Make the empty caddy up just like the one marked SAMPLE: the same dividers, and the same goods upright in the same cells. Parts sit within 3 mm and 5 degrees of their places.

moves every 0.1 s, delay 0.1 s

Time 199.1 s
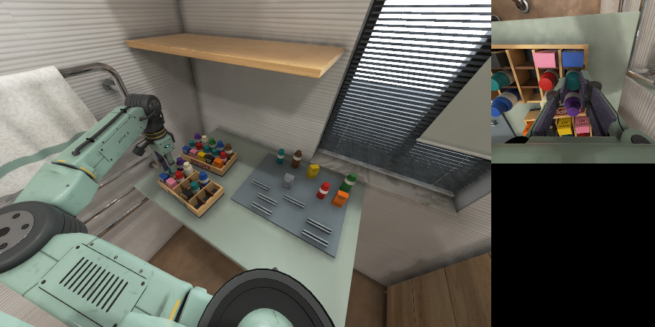C544 R427613364500600500420500560022e420563275

R501500500
hold
hold
R499499500
R499493500
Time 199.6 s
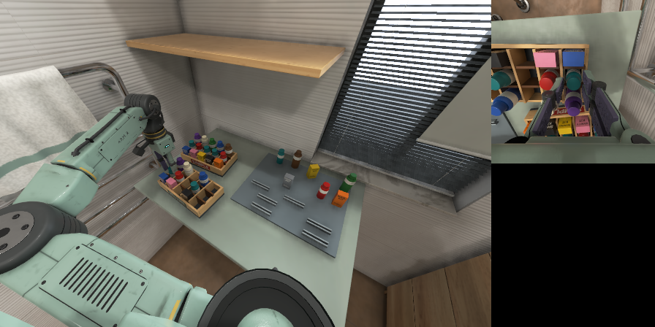C544 R427613364501600500420500560032e420564275

R501484500
R505473501
R510467502500500500503e506481505
R523472504501500499500
R536483506502500499500
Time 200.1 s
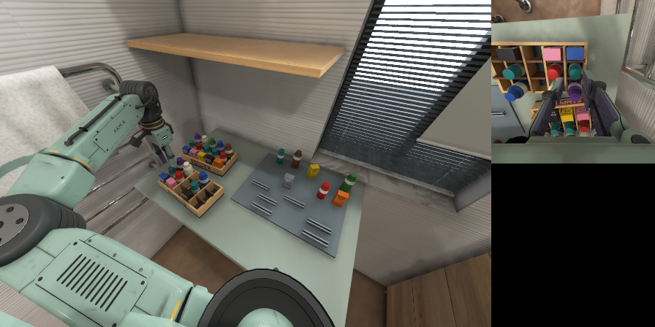C544 R431600365501600501420500560033e423557276

R546494507502500498500e504497508
R552499508502500498500e505498511
R553501509503500498500e506499514
R554502509503500498500e507499515
R554502509503500497500e508500517
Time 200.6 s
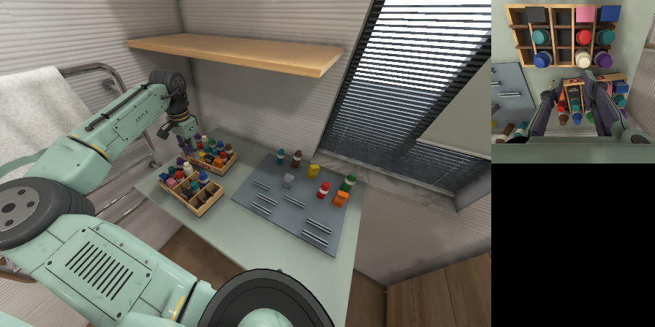C544 R454598368503600505420500560035e425556281

R553501509503500497500e509500518
R553502509503500497500e511499520
R553502508503500497500e513499522
R553502508503500497500e514500523
R553501509503500497500e516500524
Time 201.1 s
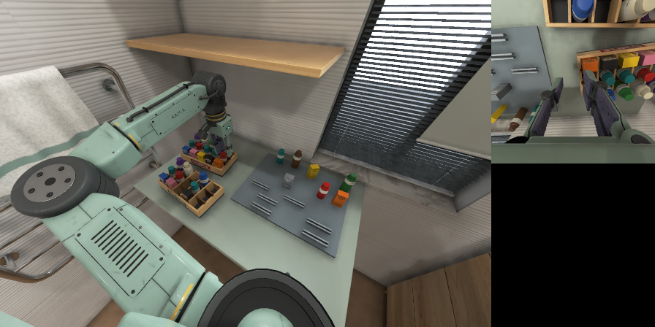C544 R483599373507599510420500560035e431555292

R554502509503500498500e519498525
R553502509503500498500e521498525
R553501508503500497500e522497524
R554501509503500497500
R552501509503500498500
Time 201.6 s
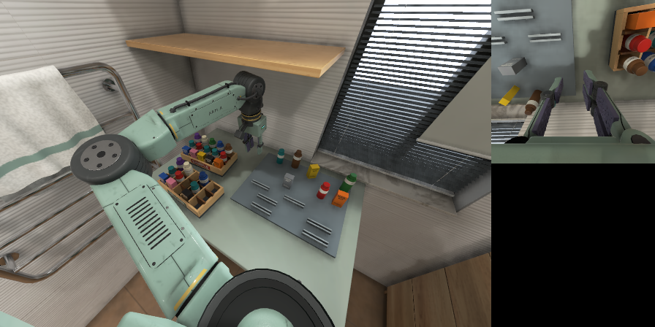C544 R515600378512598516420500559035e445553309

R553502509503500497500e528499524
R552501509504500497500e529497522
R554500508504500498500e532498522
R551501508503500498500e532499520
R547502508503500498500e531501518
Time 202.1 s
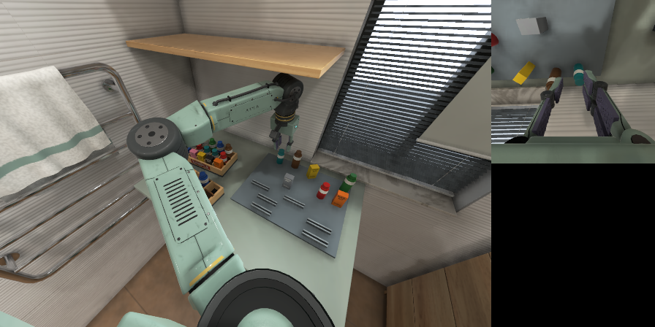C544 R545601383515597521419500559035e462553321

R534500506502500498500e523500512
R521500504502500498500
R510500502
hold
hold
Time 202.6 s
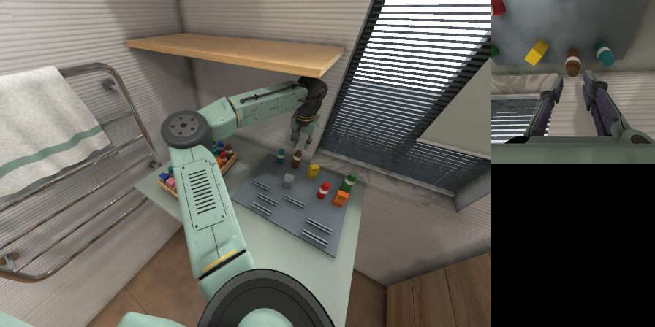C544 R558601385518596524419500559035e470553325

hold
R499504500
R499509500500501500500
R499515500
R500518500
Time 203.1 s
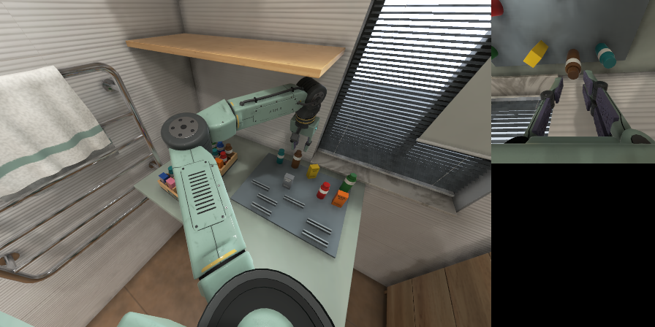C544 R558605385518595524420500560035e469555325

R500516500
R499511500500500500478
R499506500
R500503500
hold
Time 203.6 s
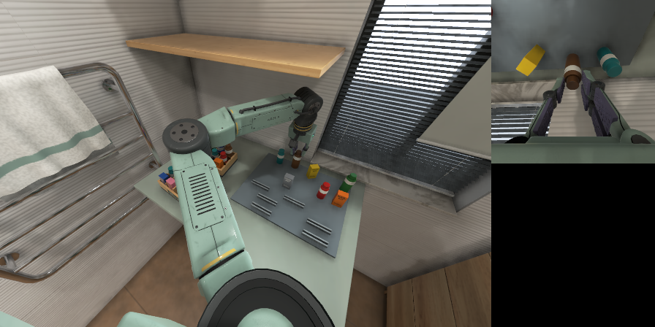C544 R558610385518595524420500560023e468558326

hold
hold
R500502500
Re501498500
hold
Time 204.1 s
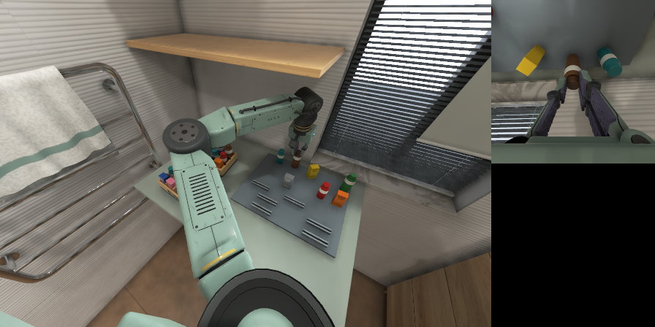C544 R558610385518595524420500560020e468557326

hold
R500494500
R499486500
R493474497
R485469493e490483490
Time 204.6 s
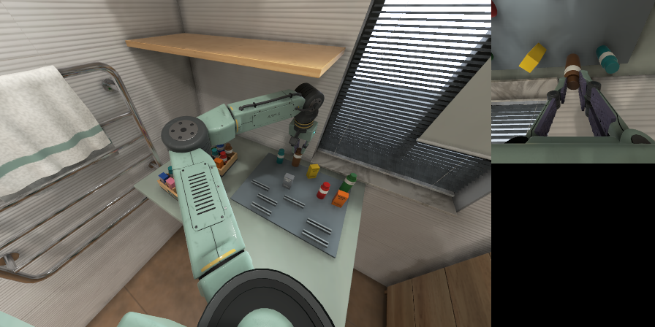C544 R556604384518595524420500560021e467555325

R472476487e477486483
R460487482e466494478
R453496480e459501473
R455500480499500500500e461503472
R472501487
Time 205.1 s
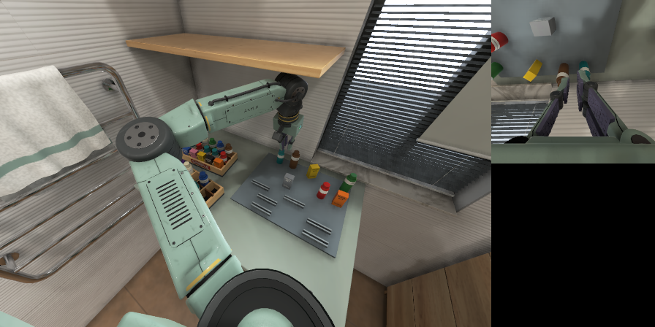C544 R536597375518595525420500560013e450552312

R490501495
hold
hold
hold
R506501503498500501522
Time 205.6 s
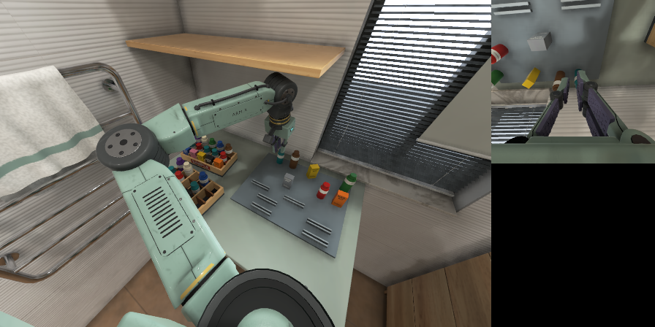C544 R534597374518595524420500560013e448552311

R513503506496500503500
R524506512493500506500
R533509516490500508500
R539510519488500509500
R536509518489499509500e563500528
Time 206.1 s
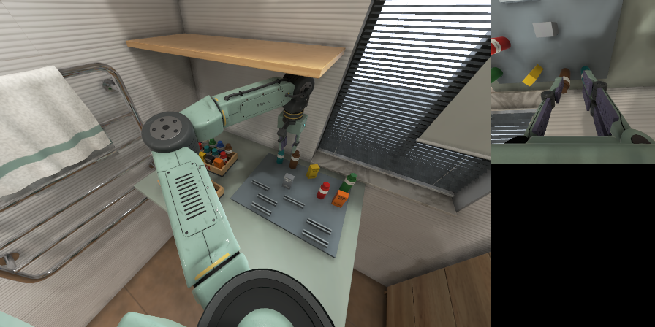C544 R547601381507599509420501560035e469552324

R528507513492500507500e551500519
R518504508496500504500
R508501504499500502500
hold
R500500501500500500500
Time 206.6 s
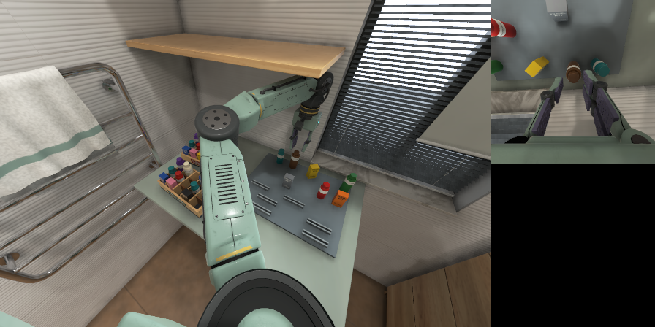C544 R556603385500600500420500560035e485552330

hold
hold
R500507500
R500513500
R500516500
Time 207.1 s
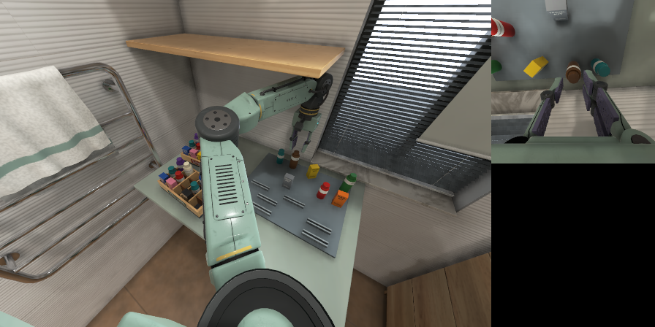C544 R556605385500600500420500560035e485553330

R500515499500500500478
R500511500
R500505500
hold
hold
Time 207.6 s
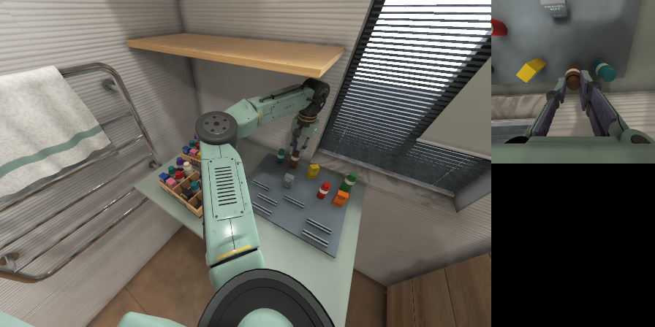C544 R556610385500600500420500560021e484556331

hold
hold
hold
R500493500
R499485500e500491497
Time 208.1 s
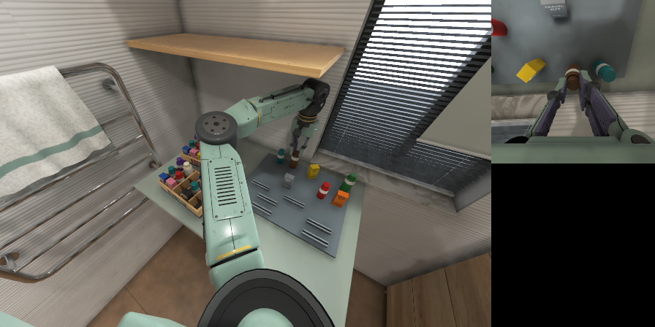C544 R556609385500600500420500560020e484556331

R493480497e494487494
R484482493
R471489487
R460495482
R454499479e454496479
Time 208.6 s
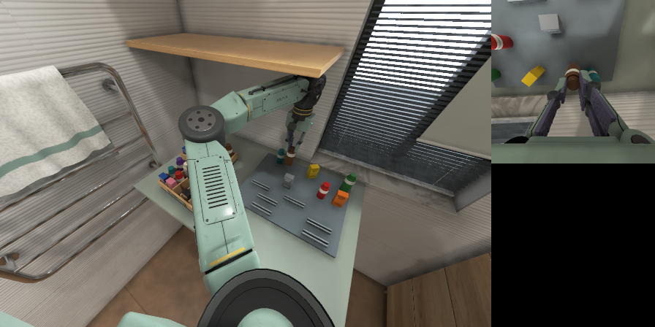C544 R544602380500600501420499560020e472551326

R452500478e455496476
R451500477e455498473
R451500477e457500471
R452498478e460501469
R452497478e463500467
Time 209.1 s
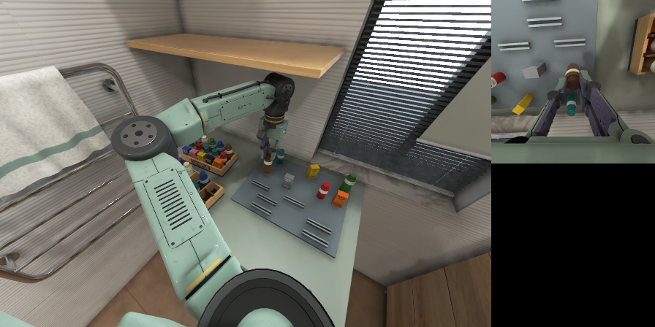C544 R519602368500600501420500560020e449550311

R451494478e465499464
R451492478e467500462
R453491478e471501462
R452490478e473501461
R452490478e476502461
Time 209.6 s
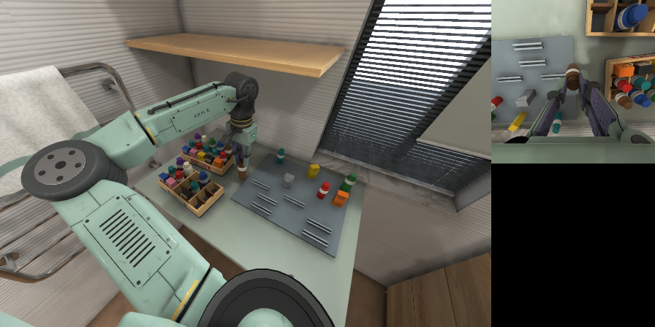C544 R492597356500600501420500560020e431550290

R453491479e479503461
R457493480e482504463
R462496483e486504469
R474501488
R487505494
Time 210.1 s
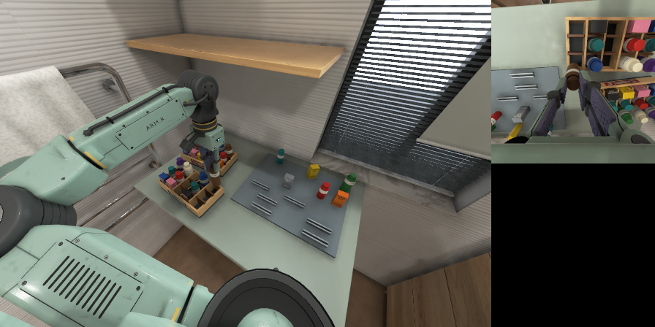C544 R471595347500600500420500560020e422553273

R496504498
hold
hold
hold
R499506501
R499514501
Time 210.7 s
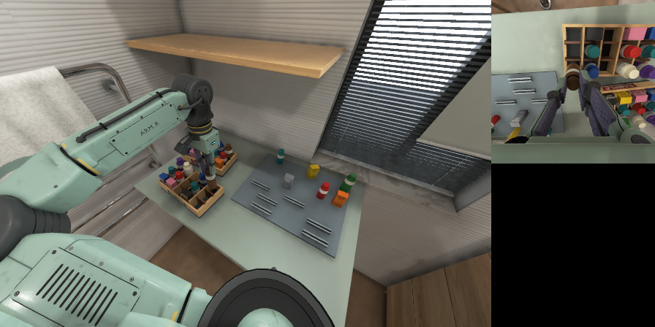C544 R470596346500600500420500560020e422554272

R499522500
R500525500e496511497
R500523500e497509498
R500517500500500500504e498508499
R500510500e499505500
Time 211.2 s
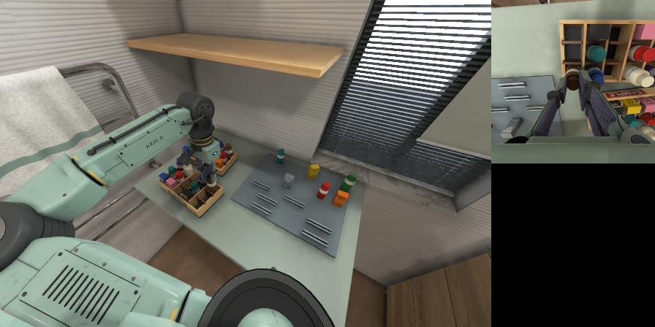C544 R470607346500600500420500560020e421558272

hold
hold
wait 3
R500500500500500499510
R500499500
hold
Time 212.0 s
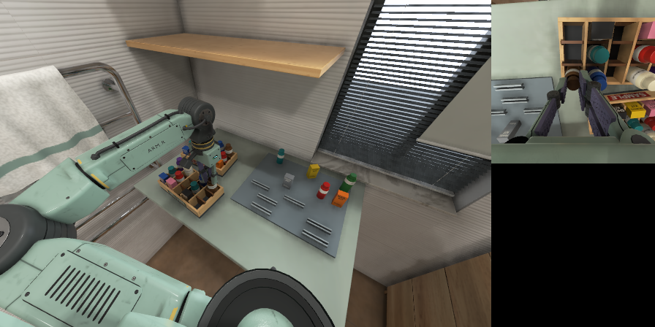C544 R470609346500600500420500560022e420560271

hold
hold
hold
R500496500
R500490500
R502482500
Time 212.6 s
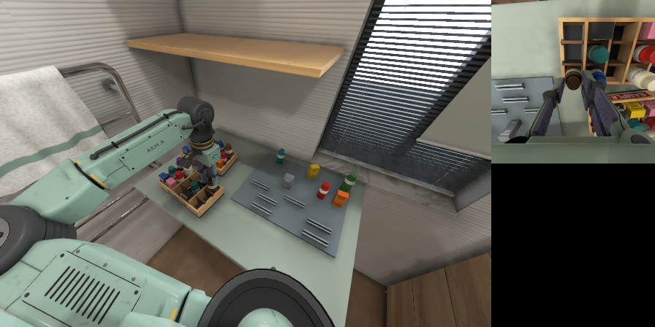C544 R470608346501600500420501560030e420559271

R505475501
R513477503500503501507e507485510
R525488506500506501500e510488519
R538497509500509500500e512493527
R547501512500511499500e516496534
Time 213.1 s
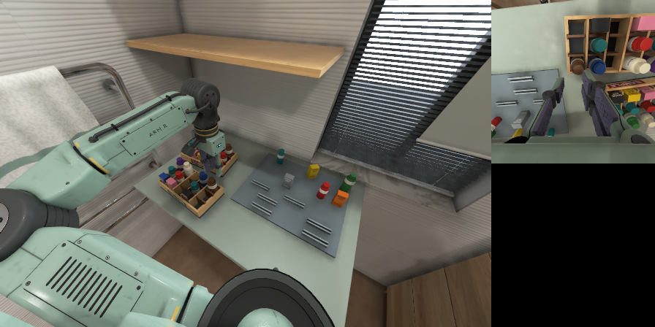C544 R476598348500600500423500563034e423554276

R551503512500512500500e519498538
R553504512500512500500e523497540
R552504512500511500500e525497538
R551503512501511499500e528498537
R552504513501512499500e531500537
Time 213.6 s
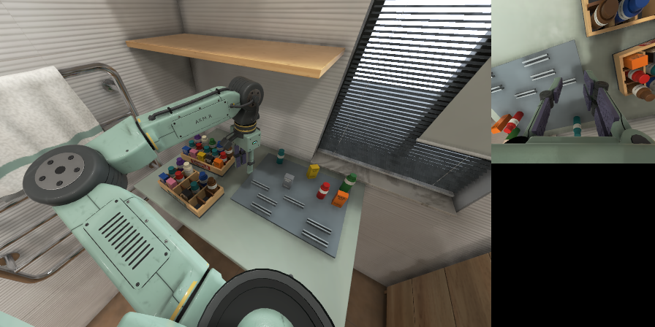C544 R506600354500600500439500580037e438552301

R551504513500512500500e533500535
R552504512500512500500e536500534
R552504512501512499500e537501531
R553503512501512499500e540502530
R551504512500512500500e541503527
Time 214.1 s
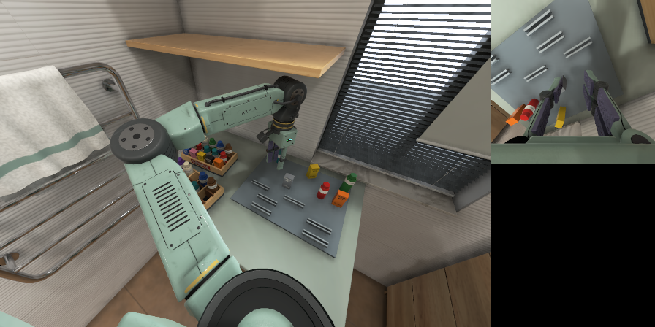C544 R534602361500600500459500591037e458552319

R553504513500512500500e544503525
R551504513501511499500e543504521
R550503512501511499500e543505518
R548503511501511499500e545505516
R538502509501509500500e536503510
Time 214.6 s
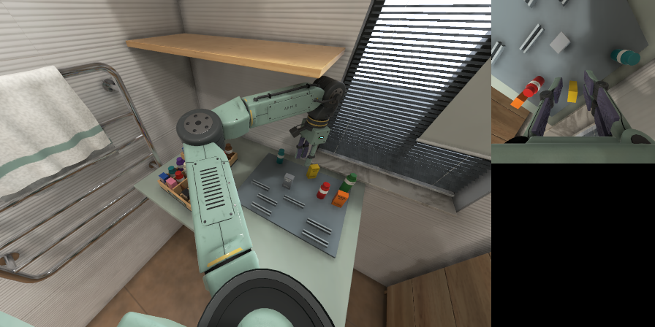C544 R562604367500600499480501598037e484554330

R527501507501507499500e525502506
R514500504
R504500502
hold
R500500500500500500500
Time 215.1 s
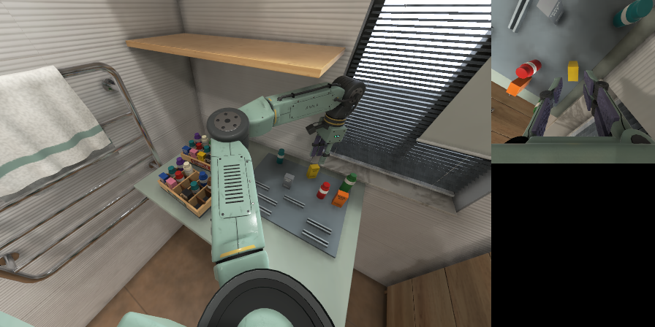C544 R573604370500600500488500599037e491554332

hold
hold
R499506500
R499513500
R499521500
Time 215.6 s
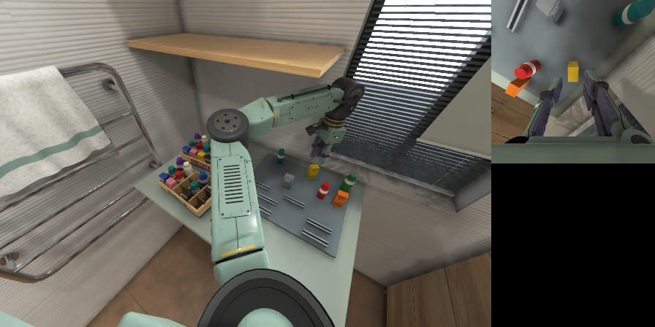C544 R572606370500600500488500599037e491555332

R500524500
R500521500
R500517500500500500478e499505501
R500510499
R500504499
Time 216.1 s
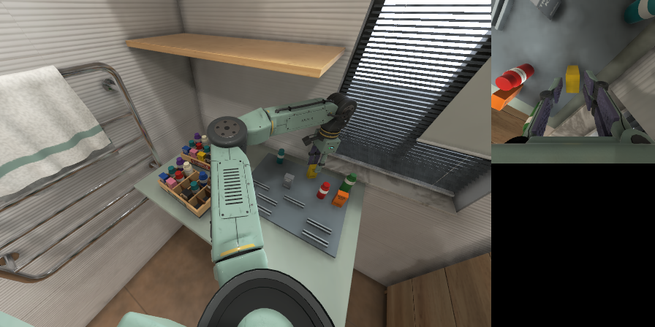C544 R572617370500600500488500599035e490560333

R500501500
hold
hold
hold
hold
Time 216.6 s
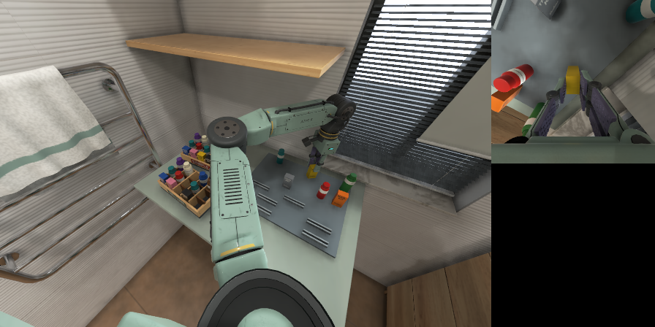C544 R572617370500600500488500599022e490560333

hold
R500493500
R500484500
R499471500
R496463499500501500500e499481495
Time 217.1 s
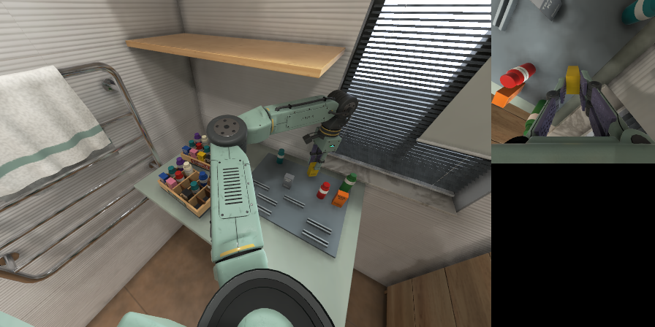C544 R572610370500600500488500599022e490558333

R486465497500503500500
R474473495500504500500
R461485493500506500500
R452495490499508501500e457498486
R448500489499509501500e454501483
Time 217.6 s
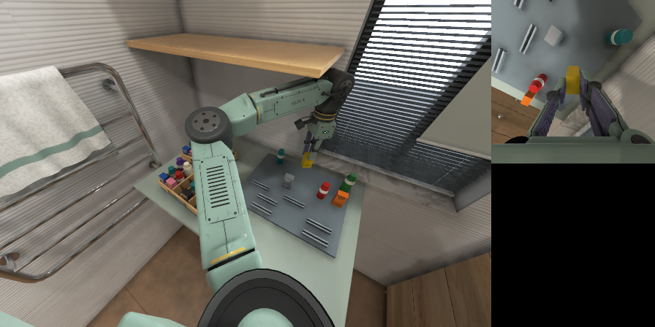C544 R556599366500600501498499600022e475552327

R449500490499508500500e455504481
R447500490499508500500e455505478
R448500489499509501500e458505476
R448501489499509501500e460506474
R448501490499508500500e461508472
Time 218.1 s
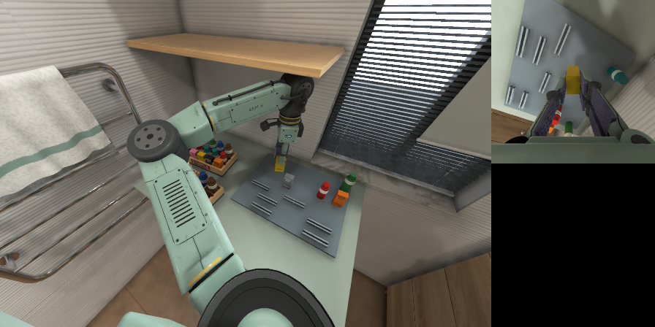C544 R528598361500600500514499599022e452555315

R447500490500508500500e463506469
R448500490500509501500e467494464
R448500489499509501500e470493463
R449498490499508500500e473502466
R449494490500508500500e475503465
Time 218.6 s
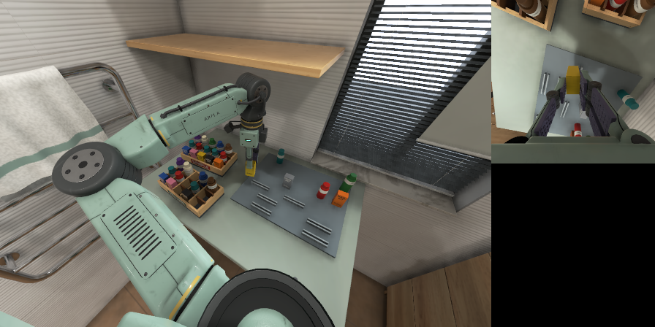C544 R499598355501600500529500596022e433556296

R451488490500508501500e481488462
R453482490500508501500e486484464
R454479491499507501500e488493470
R453479491499508500500e489496471
R452480490500508500500e492487467
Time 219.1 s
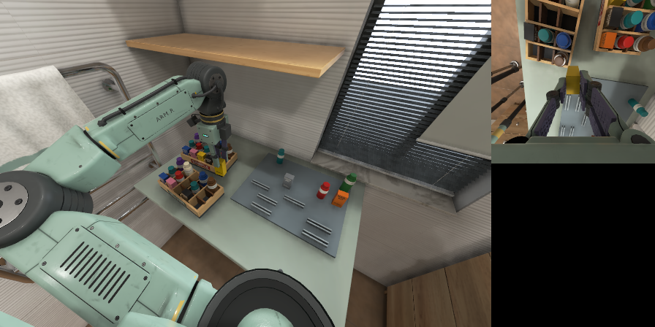C544 R476590351500600500542500591022e426552281

R451486490500508501500e493489468
R449492490500508501500e492500472
R451498490500508500500e494500474
R453501490500508500500e496495474
R463509493500506501500e496501481
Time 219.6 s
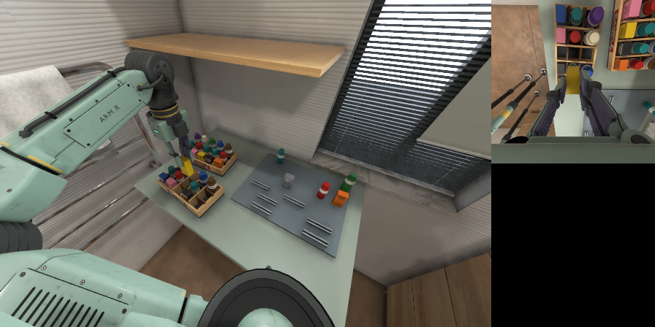C544 R447585345501600500557499582022e421549261

R474520495500504501500e495510488
R486532498e494516492
R495537499e494518495
R500532500
R501521500
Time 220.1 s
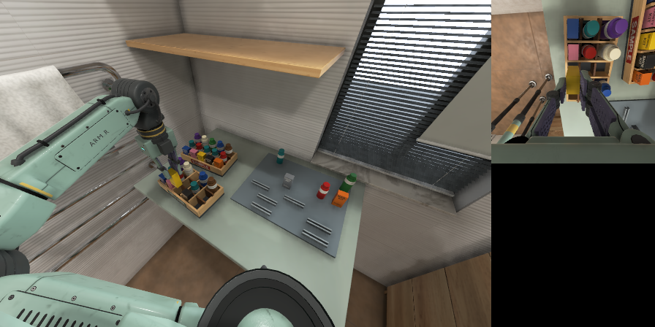C544 R440600343500600500559500580022e418557257

R500509500
R500503500500500500500
hold
hold
R500506499
R500514499
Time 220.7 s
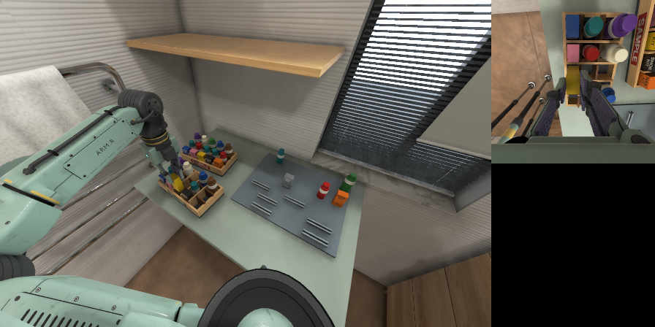C544 R440603343500600500560500580022e418558257

R500522499e498508498
R500526500
R500523500
R500518500
R500509500
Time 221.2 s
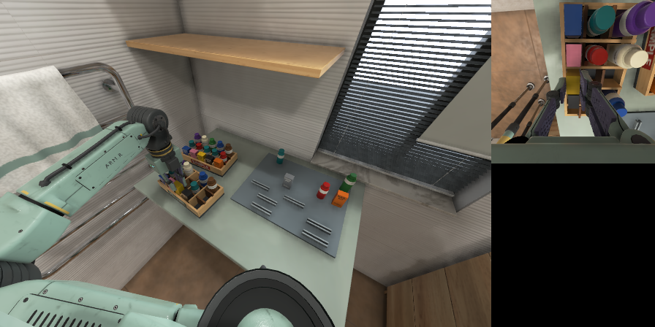C544 R440614343500600500559500580022e416563256

hold
R500500500
hold
R500500500500500500510
hold
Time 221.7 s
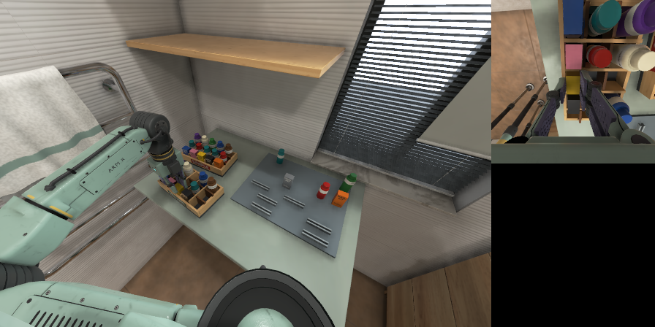C544 R440616343500600500559500580023e416565256

hold
R500499500
R500498500
R500493500
R501485500
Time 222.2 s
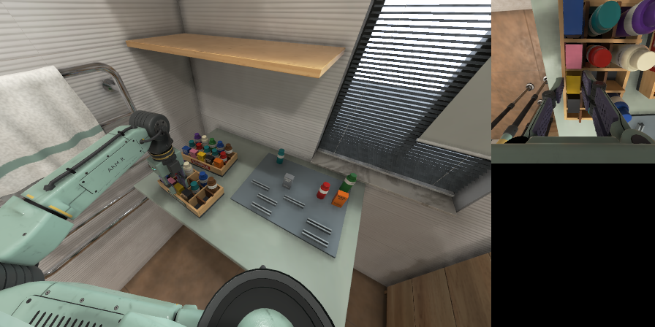C544 R440615343500600500559500580032e416564256

R503474501500499500500e503485502
R507467503500497500506e505479506
R517472508500493500500e506481513
R527480514500488500500e507484520
R536491518500484500500e509486527
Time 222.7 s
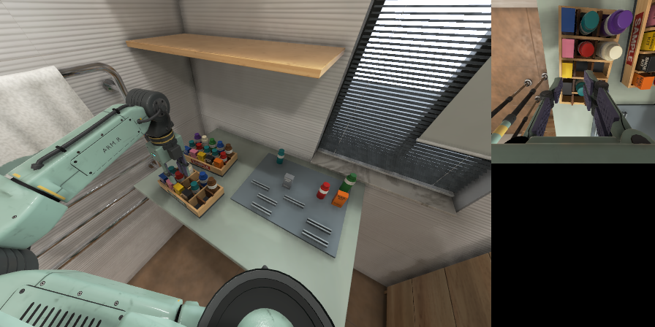C544 R445602346500600500553500585038e418557259

R540498520500482500500e510488530
R543502521500482500500e512490533
R542502520500482500500e513491532
R542502520500481499500e515491532
R541502521500481499500e517491532
